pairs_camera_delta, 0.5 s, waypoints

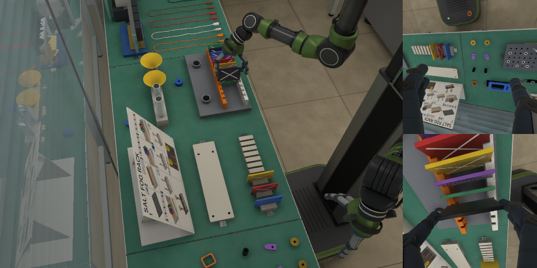R 126 -278 1600, -5 71 70, 100 -2 9, 101, tips 0 -57 145, 12 54 148, -12 69 147. L 356 236 960, -18 36 92, 5 93 -35, 126, tips 0 75 145, 12 -74 147, -12 -74 147. Base. Camera 1299, 0 -56 -83

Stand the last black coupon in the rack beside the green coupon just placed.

R: position x=+5 y=+10 z=+8 rotation rx=-1.0 ry=+0.7 rz=-0.3 grip=-15 thumb thumb_x=+0 thumb_y=+17 thumb_z=+1 index index_x=+0 index_y=-25 index_z=-1 | L: position x=+0 y=+0 z=+0 | base forward=+0 left=+0 turn_left=+0.0
